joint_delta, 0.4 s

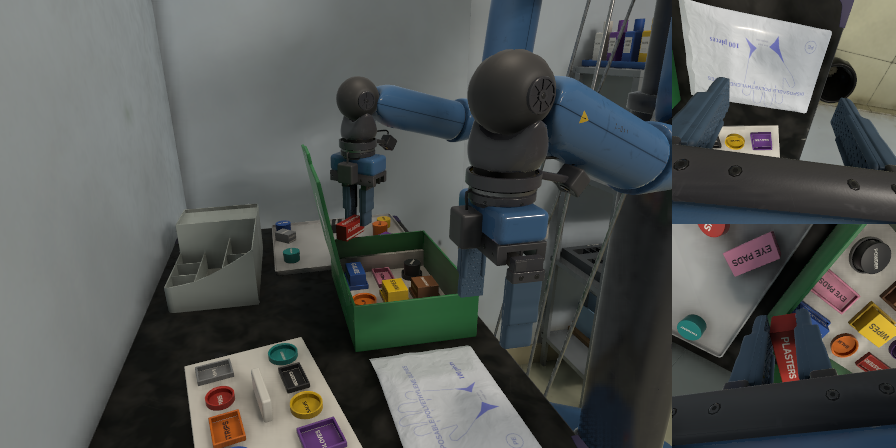R joints -14 -1 107 -2 -105 -32, 419 -134 118, 2 -2 -100, -72 69 -3, 23. L joints 17 -8 123 0 -113 -17, 361 301 160, 2 1 -100, 0 100 1, 94. Torso joints 744. Base. Camera 581 717 432, -13 -93 -35, -99 16 -5

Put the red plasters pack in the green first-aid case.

R389551440503512431498 L501500500500500500500 B500500500
